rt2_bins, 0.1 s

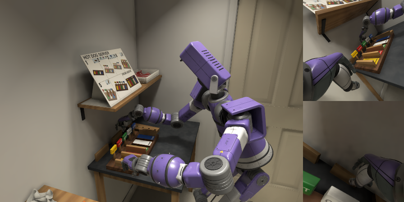R 620 -406 92, 17 -9 -98, 88 -44 19, 7, tips 16 39 124, 21 87 125, 5 34 91, -8 29 68. L 552 100 127, 16 -30 -94, -46 82 -35, 28, tips 14 -25 125, 21 -68 125, 4 -68 125, -13 -69 122. Base. Camera 523 907 792, -9 -94 -34, -99 11 -2

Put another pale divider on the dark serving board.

0 129 128 126 128 129 128 248 128 128 128 128 128 128 129 128 127 128 128 128 128 128 128 128 128 128 180 128 128 128 128 128 128 128 128 128 128 128 128 128 128 128
